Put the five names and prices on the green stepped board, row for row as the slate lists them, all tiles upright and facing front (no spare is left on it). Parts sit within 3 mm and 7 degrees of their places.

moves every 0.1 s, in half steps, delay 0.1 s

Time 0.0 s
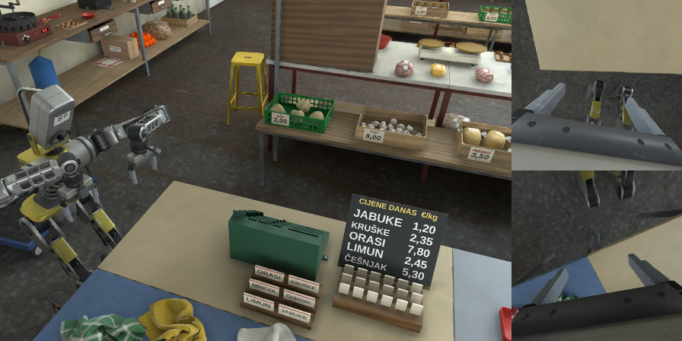C536 R340751534500600501553500585110e277708500 L378764607500600500447500415110e386727676

hold
R500496500 L500496500
R500484500e500484500 L500484500e500484500
R500470500e500468500 L500470500e500468500
R500458500e500458500 L500458500e500458500
R500450500e501456503 L500450500e499454497
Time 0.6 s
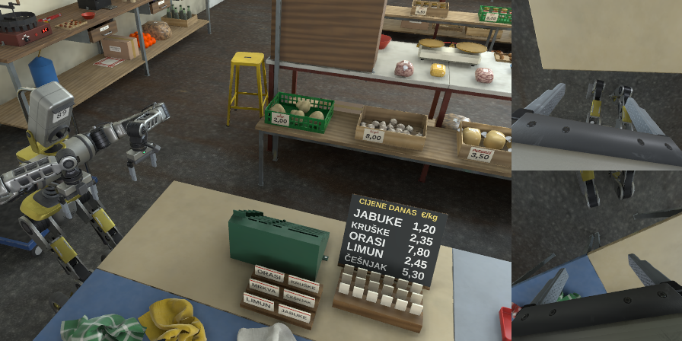C536 R339745534500600501553500585110e277702500 L378758607500600500447500415110e386721676

R500452500e501458503 L500452500e499456497
R500458500e500462500 L500458500e500462500
R500462500e500462500 L500462500e500462500
R500462500e500462500 L500462500e500462500
R500464500e500462500 L500462500e500462500
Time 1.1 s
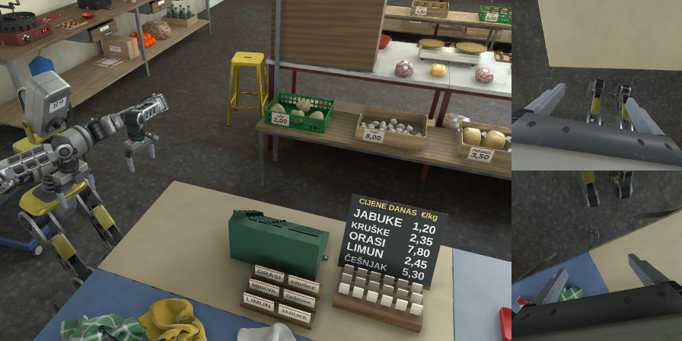C536 R340734534500600501553500585110e277693500 L378747607500600500447500415110e386712676

R500462500e500462500 L500462500e500462500
R500464500e500462500 L500464500e500462500
R500464500e500462500 L500464500e500462500
R500466500e501464498 L500466500e502464501
R500476500e500468496 L500476500e501468503
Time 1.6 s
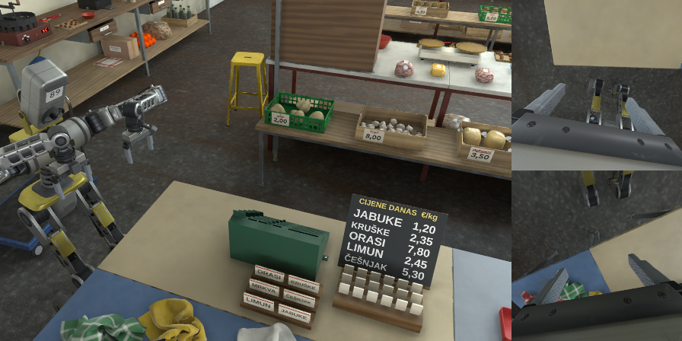C536 R339723535500600501553500585110e278681500 L378736607500600500447500415110e386700676

hold
hold
hold
hold
hold
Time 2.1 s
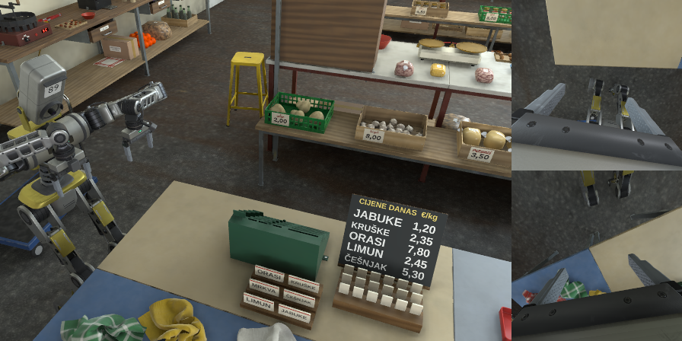C536 R339722534500600501553500585110e277679500 L378735607500600500447500415110e386698676

hold
B500500503
B500500507
B500500512
B500500517
B500500522
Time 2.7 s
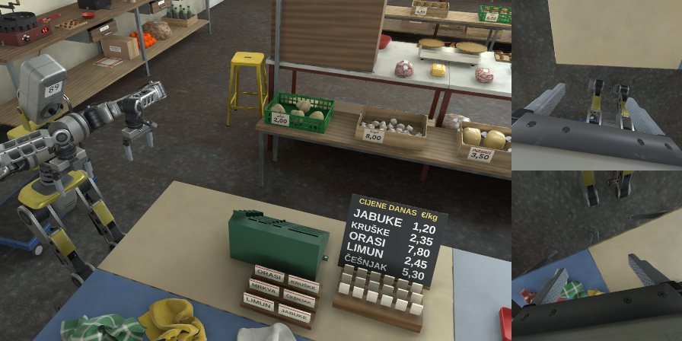C536 R342722536500600501551500586110e281679500 L379735609500600500450500414110e384698680

B499500526
B499500531
L499500502 B500500535
R502500501 B500500539
L502500501 B499500544
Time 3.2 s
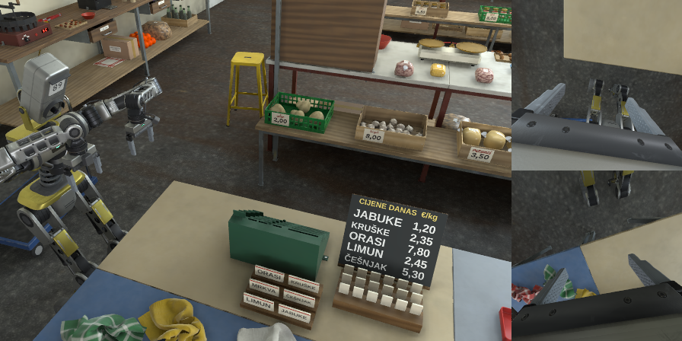C536 R350722544500600501541500591110e295679501 L378735621500600500460500408110e375698693

B499500548
R499498502 B500500552
L500500500 B500500555
B499500559
B499500563
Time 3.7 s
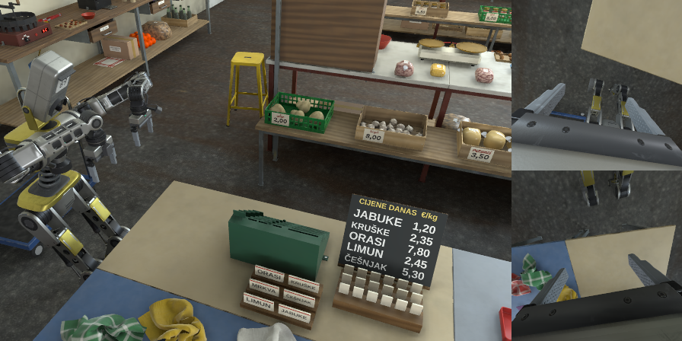C536 R362722560499600500522500598110e317679508 L375735641500600500478500402110e356698711

B499500566
B499500569
B499500571
B499500574
B499500577
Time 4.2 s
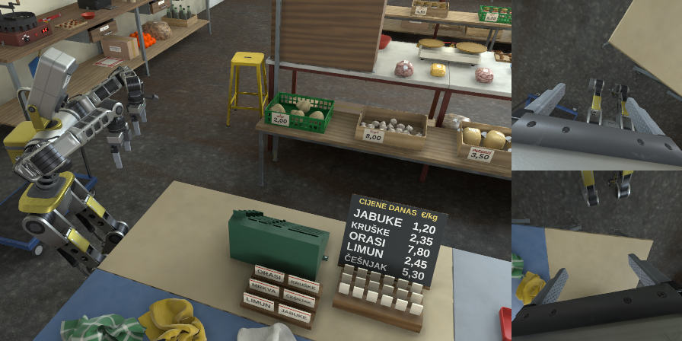C536 R372722581499600500499500600110e338679518 L365735663500600500501500400110e334698725

L499500502 B499500579
B499500580
B499500582
B499500584
B499499585
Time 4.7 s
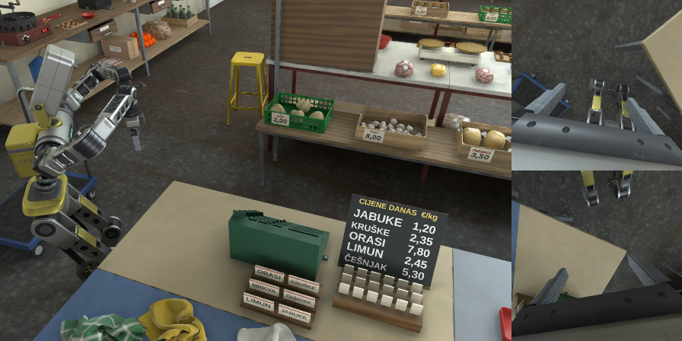C536 R377722614499600500466500594110e368679547 L344735689500600500534500406110e290698739

R499500502 B499499585
R500500500 B499500586
B499500586
B499500586
B499500586
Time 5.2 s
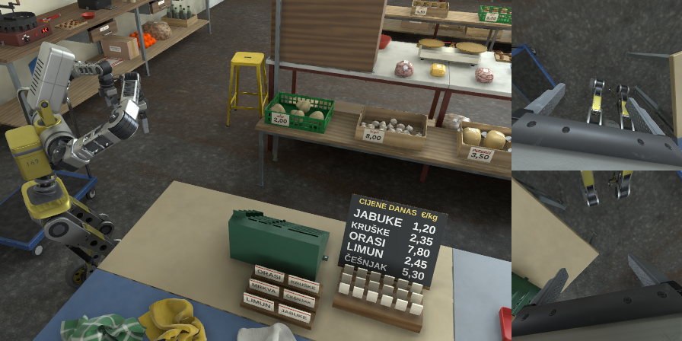C536 R371722646499600500438500578110e385679580 L315735707500600500563500422110e248698736

B499500586
B499500585
B499500584
B499500583
B499500581
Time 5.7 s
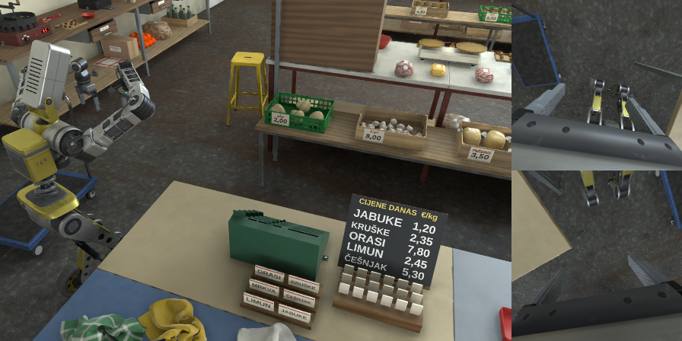C536 R355722675499600499416500554110e389679616 L283735714500600500584500446110e210698720

B499500579
B499500577
B499500575
B499500572
B500500570
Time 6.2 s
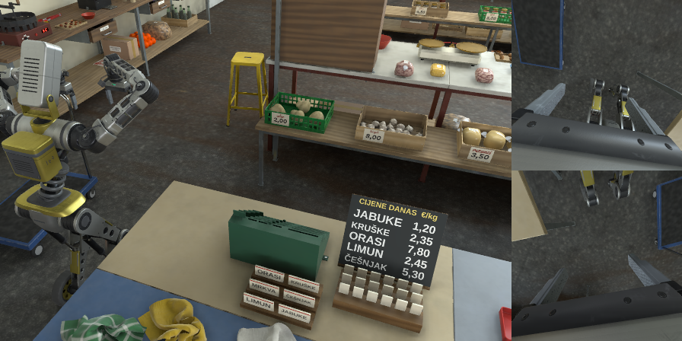C536 R334722695500600499404500527110e384679648 L253735712500600500596500474110e182698696

B500500567
L502500501 B499500563
B499500560
B499500557
B499500553
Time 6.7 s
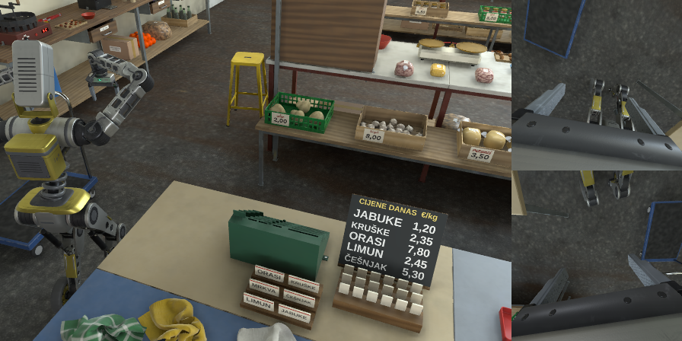C536 R312722706500600499400500503110e372679673 L230735703500600500600500498110e165698672

B499500549
B500500545
B500500540
R502500501 B500500536
B499500532
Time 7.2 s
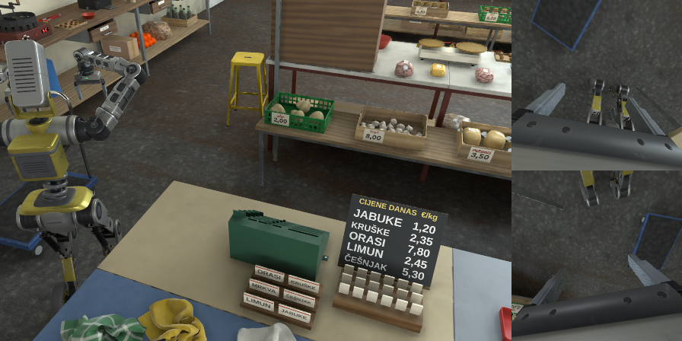C536 R295722711500600499401500485110e361679688 L215735694500600500599500515110e157698653

B499500528
L502500501 B500500523
B500500518
R502500501 B500500513
B500500509
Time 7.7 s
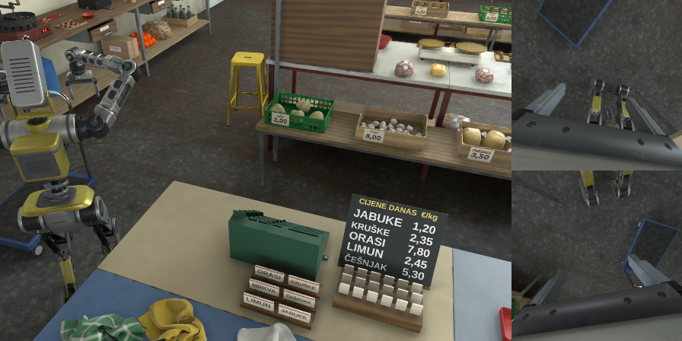C536 R287722712500600499403500477110e355679693 L209735688500600500597500524110e154698644

hold
B502500498
B505499493
B510499487
B515500481
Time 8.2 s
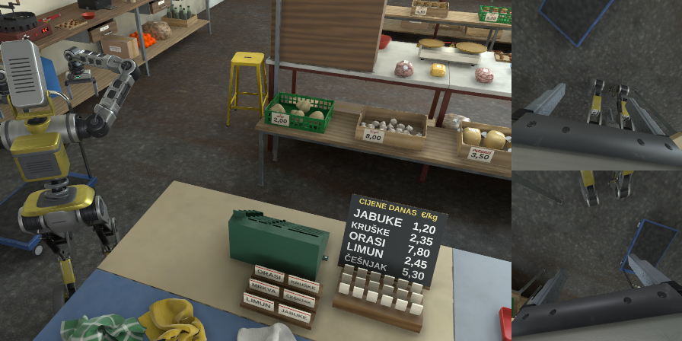C536 R286721713500600499403500476110e355679695 L208735688500600500597500524110e154698644

B521500475
R500502500 L501500503 B525500470
R502502501 B529499465
B533499459
B538498454
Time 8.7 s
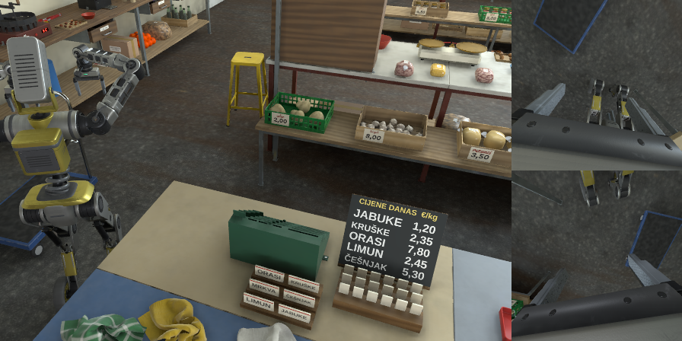C536 R295722724500600499401500488110e362679699 L215735709500600500599500513110e157698675

B541498449
B545498445
B549497440
B552497436
B555497433
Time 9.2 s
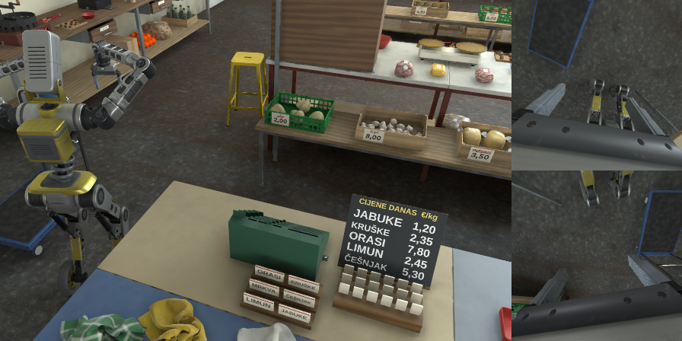C536 R315722742500600500400500509110e375679703 L232735744500600500600500492110e169698725

R503500499 B557496429
B560495426
B562495423
B564496421
B566496419
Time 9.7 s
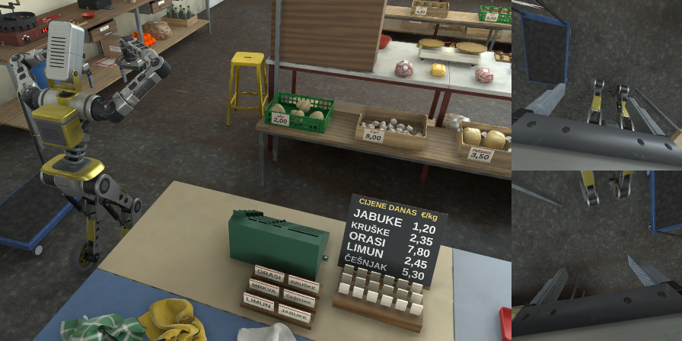C536 R346722758499600500407500536110e393679704 L267735783500600500594500465110e202698783

L503500499 B567495417
B568494416
B569494416
B569495415
B569495415
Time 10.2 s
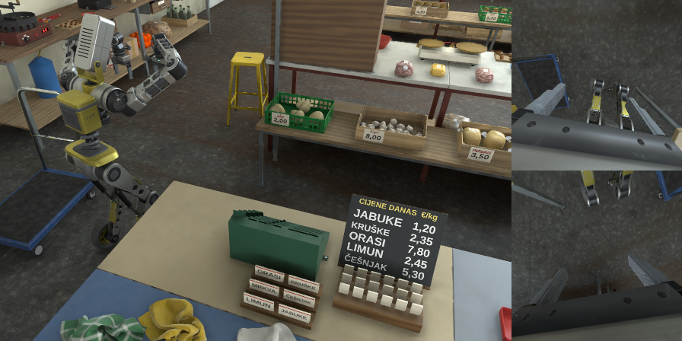C536 R385722766499600500423500563110e413679699 L318735814500600500578500437110e256698835

B569495415
B568495416
L500500500 B567495418
B565495419
B564495421
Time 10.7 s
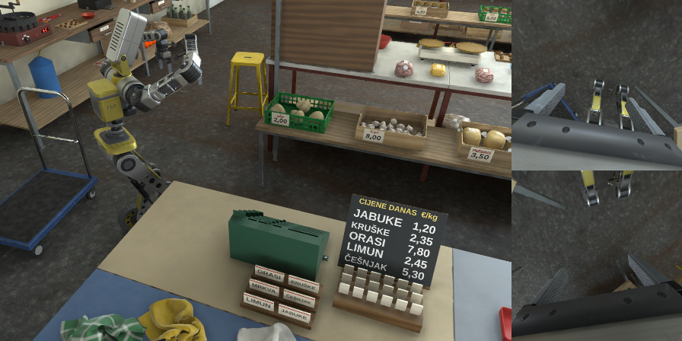C536 R420722762499600500444500583110e427679691 L370735827500600500556500417110e310698862

B562495424
B560496427
B557496429
B554497432
B551497437
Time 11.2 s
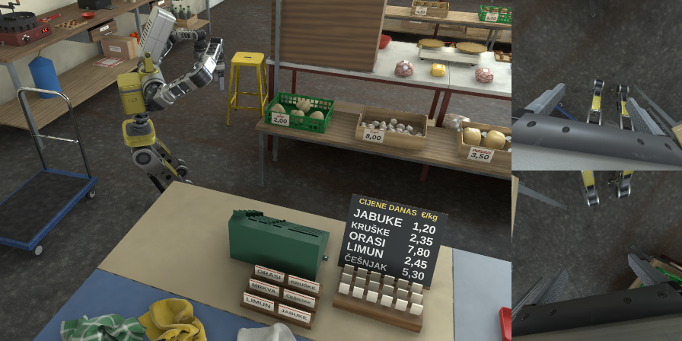C536 R456722746499600500472500596110e441679675 L429735823500600500528500404110e388698875

B548497441
B545498445
B541498450
R499500502 B537499455
L497500501 B532499460
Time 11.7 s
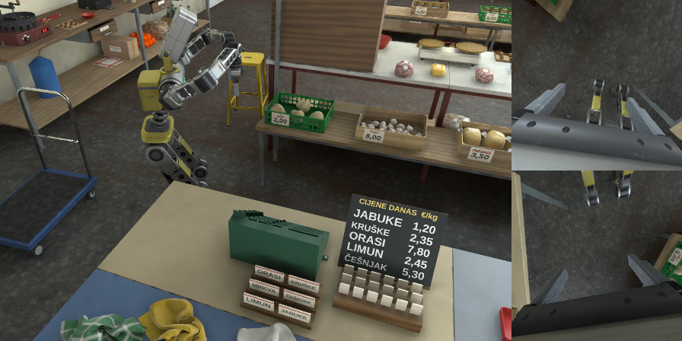C536 R475722731499600500492500600110e446679666 L463735812500600500509500400110e428698872

B528499465
B524499471
B520500476
B515500482
R499498502 B510500488
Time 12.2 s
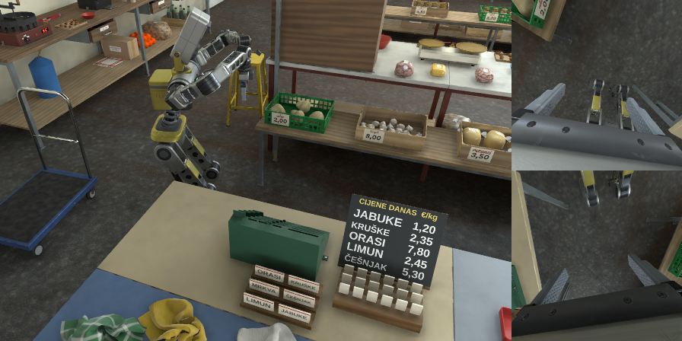C536 R486722719499600500504500600110e449679658 L484735801500600500496500400110e456698865

L497498501 B505500493
hold
R499500502 L499500502
hold
hold
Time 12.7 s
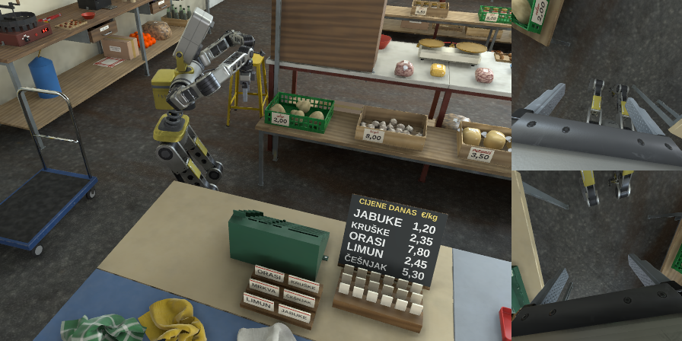C536 R487722717499600500507500600110e449679657 L487735799500600500494500400110e461698864

hold
B501500499
B505500497
B510500493
B516500489
B521500486
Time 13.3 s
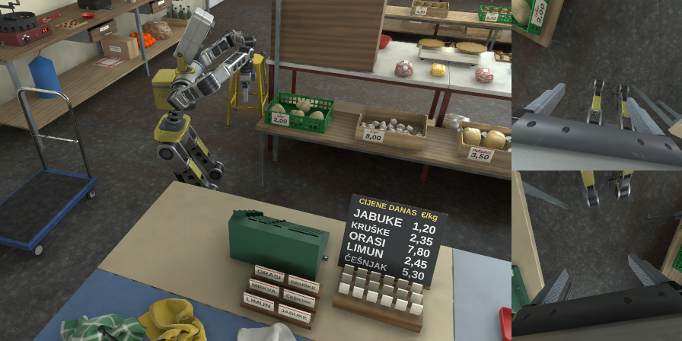C536 R489722716500600500508500600110e450679657 L490735798500600500493500400110e464698863

B527499482
B532499479
B536499475
B540499472
B545499469
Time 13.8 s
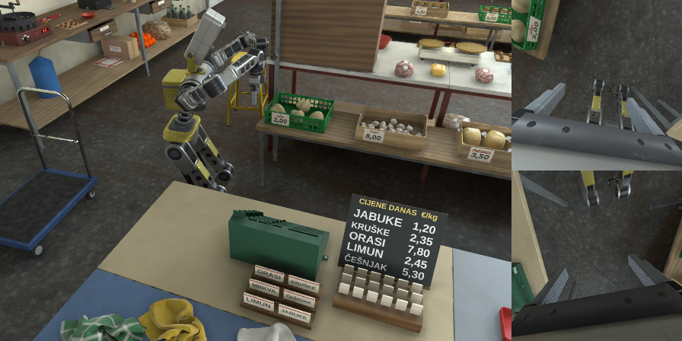C536 R501722708499600500515500599110e458679651 L508735790500600500486500401110e487698856

R501500498 L501500498 B549499467
B553498464
B557498461
L501500498 B560498459
B563498457
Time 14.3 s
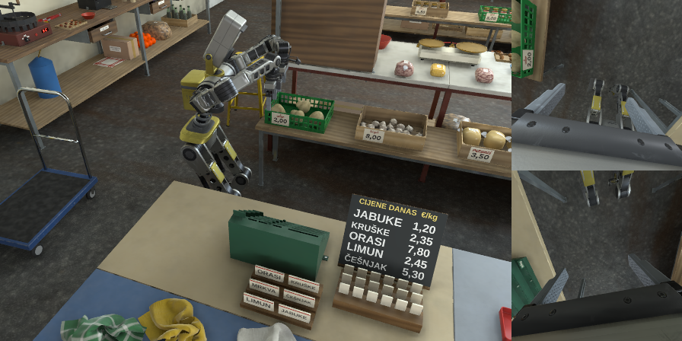C536 R523721688500600500529500596110e474679638 L542735768500600500471500404110e536698835

B566497455
B568497454
B570497453
B572497451
B573496450
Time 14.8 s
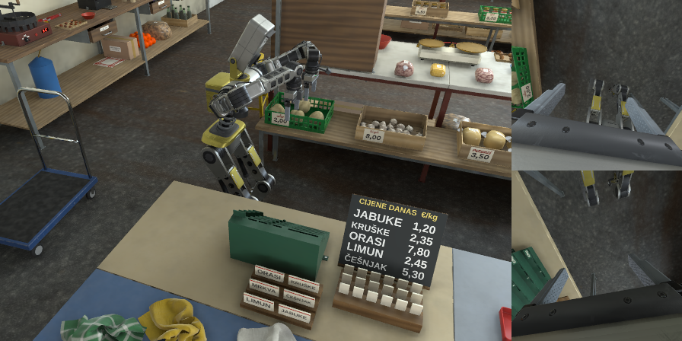C536 R544722665500600501544500590110e485679624 L575735741500600500457500410110e575698811

B573496450
R498500499 B573497450
B574497450
B574497450
B573497450
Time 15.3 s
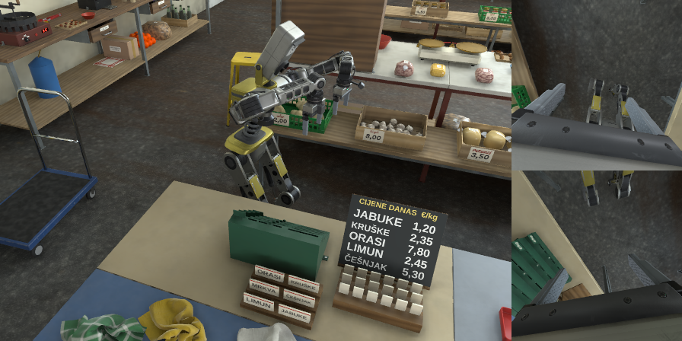C536 R564721629500600501562500579110e500679598 L611735696500600500439500421110e630698760

B571497451
B569496453
B568497454
B566497455
B563498457
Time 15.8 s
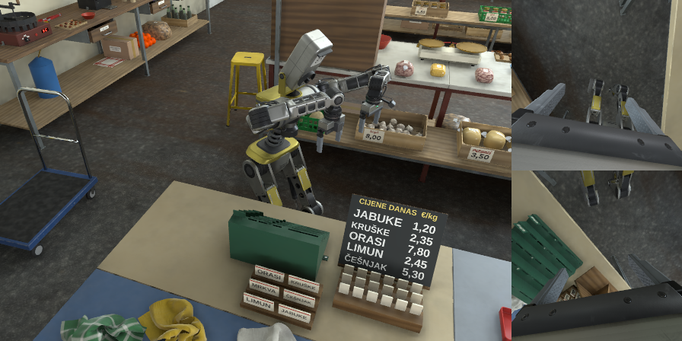C536 R576722594500600501575500566110e507679576 L634735652500600500425500433110e664698712

B559498460
B556498462
B552498464
B549498467
B545499470
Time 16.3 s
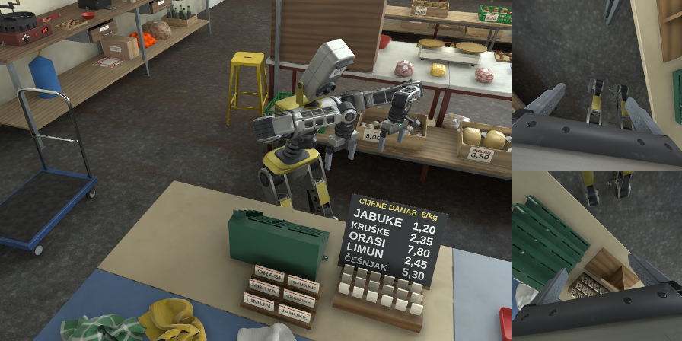C536 R581722565500600501584500554110e510679558 L647735614500600500416500445110e684698670

B540499472
B535499475
B530499479
B525500483
R502500501 L501500503 B520500487
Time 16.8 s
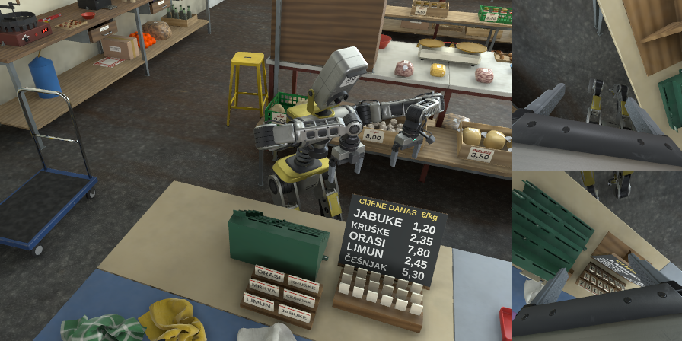C536 R581722547500600501588500547110e510679549 L651735590500600500412500453110e692698646

B515500490
B510500493
hold
hold
hold
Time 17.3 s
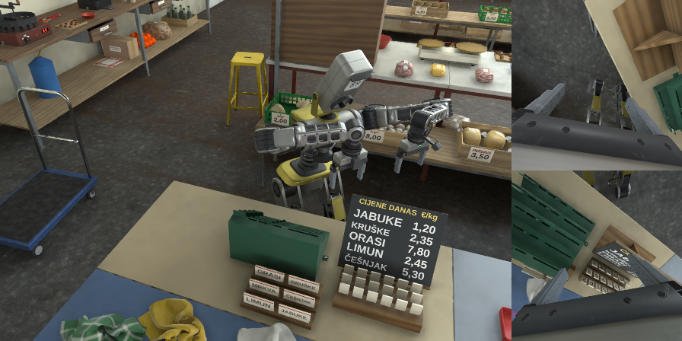C536 R581722540500600501590500544110e510679544 L653735581500600500410500456110e696698636

hold
hold
R495500493502508501460
R487500482502520501460
R470500454506544501460
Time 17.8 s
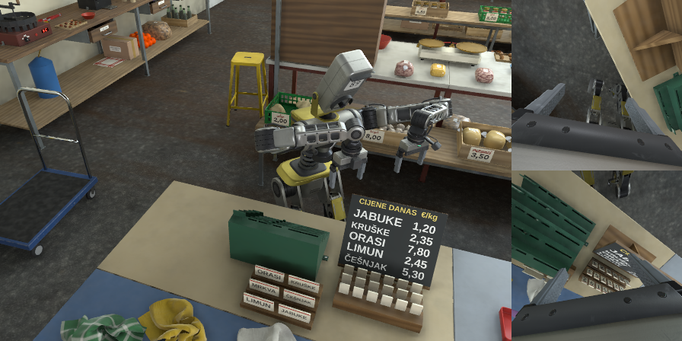C536 R581722540500600501591500542105e510679544 L653735581500600500410500456110e696698636

R454500430511568501460
R442502414513584500460e467514503
R439510406512592499488e467516503
R439534403513596498500e464528499
R438564401512596495500e463540493
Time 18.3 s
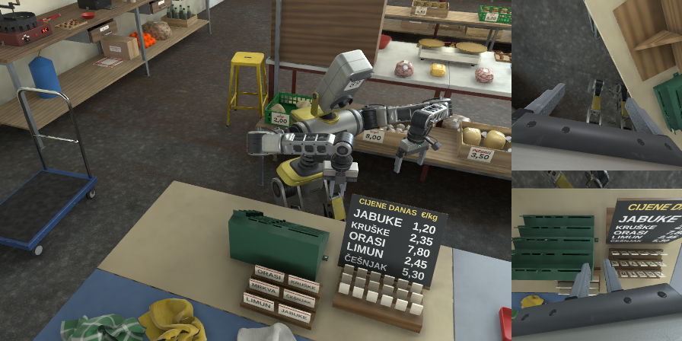C536 R569722521503599510598499479024e503683544 L653735581500600500410500456110e696698636

R440592397511596492500e461550493
R441612398507596490500e463554493
R441622398506596489500e467556494
R441622395505596487500e477554492
R442624394501594485500
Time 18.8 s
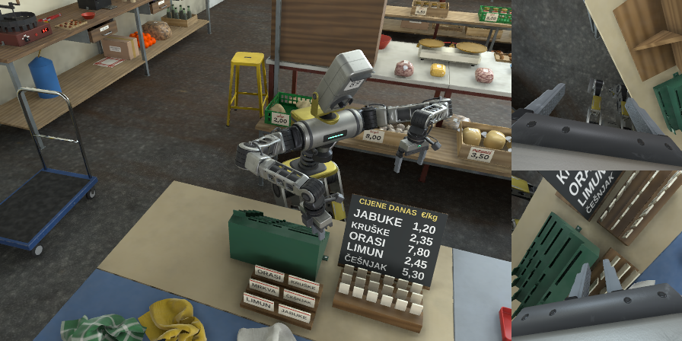C536 R550751491523597509534501406024e492699542 L653735581500600500410500456110e696698636

R444622397499590486500
R454614416497574489500
R465598438497554494500
R483566464496530495500
R499536486496512498500
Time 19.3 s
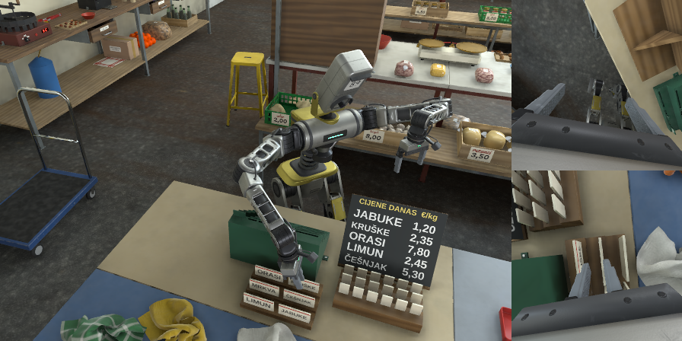C536 R537781469532594490467501406024e493712539 L653735581500600500410500456110e696698636

R503514499
hold
hold
hold
hold
R506500501
